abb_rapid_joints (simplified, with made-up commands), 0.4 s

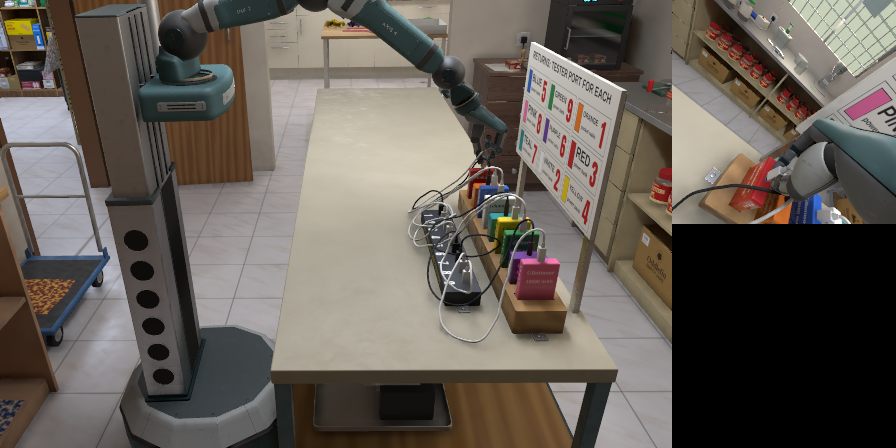R joints 11 66 60 18 -3, 789 -126 154, -3 -3 -100, 99 -15 -3, 0, tips 11 35 124, 18 55 126, 7 45 63. Torso joints 800. Base. Camera 371 -1413 639, 3 89 -45, 100 -4 -1
MoveAbsJ [10.9,66.2,60.4,17.9,-3.0], v10, fine, tool0;
g_MoveTo 0.3;
Set_thumb [11.1,34.8,124.1];
Set_index [18.2,54.8,126.0];
Set_middle [6.8,45.3,63.1];
Set_torso [800.4];
Set_base [0.0,0.0,0.0];

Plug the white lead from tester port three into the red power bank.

MoveAbsJ [10.8,66.1,60.6,17.9,-3.0], v10, fine, tool0;
g_MoveTo 0.0;
Set_thumb [15.5,47.7,120.3];
Set_index [18.3,41.3,120.4];
Set_middle [6.8,45.4,63.0];
Set_base [0.1,0.0,0.0];
